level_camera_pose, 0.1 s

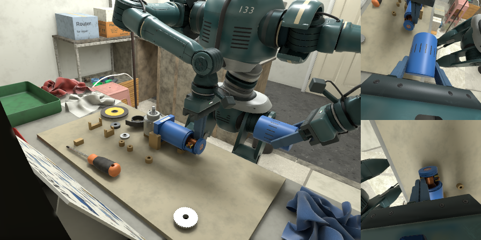R 78 360 594, 0 100 0, -62 0 -79, 1. L 271 303 506, -56 70 44, 62 0 79, 61. Base. Camera 438, 3 47 88, 100 -7 0
R520590399500600500438500421001 L568576377444570544562500579061 B500500500

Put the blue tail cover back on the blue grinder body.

R519591399500600500438500421016 L568576376444570544562500579051
